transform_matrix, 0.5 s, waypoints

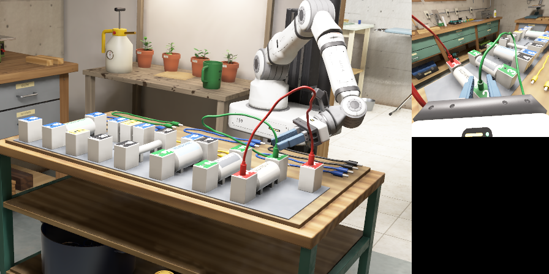R 599 420 980, 80 -47 -36, -51 -86 0, 28. Base. Camera 1876 1263 1424, -73 -63 -28, -66 75 6
matrix: 0.312 -0.508 0.802 0.599 -0.183 -0.861 -0.475 0.420 0.932 0.002 -0.362 0.980; gripper: 0.028
base: 0.000 0.000 0.000

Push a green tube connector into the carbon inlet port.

matrix: 0.402 -0.518 0.755 0.562 -0.218 -0.855 -0.471 0.437 0.889 0.025 -0.456 0.994
